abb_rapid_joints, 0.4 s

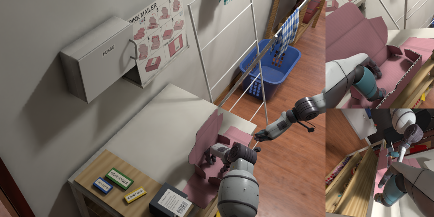R joints 11 72 -38 123 40 -18 -35, 482 -278 828, 58 -6 -81, 20 98 7, 9, tips 22 37 153, 23 79 155, 9 54 93. L joints 43 30 -64 112 10 -74 52, 564 -27 804, 3 1 -100, -96 28 -2, 42, tips 21 -27 153, 30 -89 155, 6 -89 155. Torso joints 542. Base. Camera 249 825 2094, 41 -55 -73, -80 -60 0
T_ROB_R: MoveAbsJ [11.0,72.0,-38.4,123.4,40.1,-17.5,-34.6], vmax, fine, tool0;
T_ROB_R: g_MoveTo 8.7;
T_ROB_R: Set_thumb [21.7,37.3,153.4];
T_ROB_R: Set_index [23.5,78.6,154.6];
T_ROB_R: Set_middle [8.6,54.3,93.4];
T_ROB_L: MoveAbsJ [43.5,29.7,-64.2,112.1,10.4,-73.7,52.5], vmax, fine, tool0;
T_ROB_L: g_MoveTo 42.2;
T_ROB_L: Set_thumb [21.4,-26.8,153.3];
T_ROB_L: Set_index [29.9,-89.3,154.7];
T_ROB_L: Set_middle [5.9,-89.4,154.6];
Set_torso [542.3];
Set_base [0.0,0.0,0.0];

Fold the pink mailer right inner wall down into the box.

T_ROB_R: MoveAbsJ [2.6,69.9,-33.3,125.3,23.0,-18.5,-37.1], vmax, fine, tool0;
T_ROB_R: g_MoveTo 8.4;
T_ROB_R: Set_thumb [21.6,37.2,153.4];
T_ROB_R: Set_index [23.4,78.8,154.6];
T_ROB_R: Set_middle [8.6,53.6,93.1];
T_ROB_L: MoveAbsJ [42.5,29.8,-64.7,111.3,7.9,-71.9,53.3], vmax, fine, tool0;
T_ROB_L: g_MoveTo 43.6;
T_ROB_L: Set_thumb [25.4,-25.0,154.3];
T_ROB_L: Set_index [29.9,-88.5,154.7];
T_ROB_L: Set_middle [5.5,-90.1,154.6];
Set_torso [541.3];
